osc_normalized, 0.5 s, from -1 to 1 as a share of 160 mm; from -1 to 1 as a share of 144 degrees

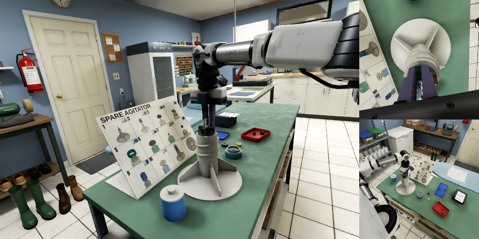R 580 318 206, 0 1 -100, -94 -34 0, 10. Base. Camera 155 719 403, 80 -53 -29, -57 -81 -9

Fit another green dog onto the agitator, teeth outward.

[-0.009, 0.014, 0.011, -0.001, -0.002, 0.000, 0.54, 0.000, 0.000, 0.000]
